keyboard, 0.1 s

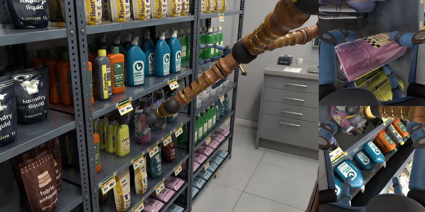R 251 330 1549, -92 34 -18, -34 -94 -7, 195, tips 0 -110 178, 110 0 179, 0 110 179, -110 0 178. L -84 648 1568, -52 58 63, 81 57 14, 112, tips 0 69 178, 65 3 178, -3 -62 178, -64 -2 178. Camera 1581, 0 33 94, 100 0 0

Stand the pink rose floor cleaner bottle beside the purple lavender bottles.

L> d8 r1 s9 z33 thumb 0 5 1 index 3 0 1 middle 1 -6 0 ring -5 0 1
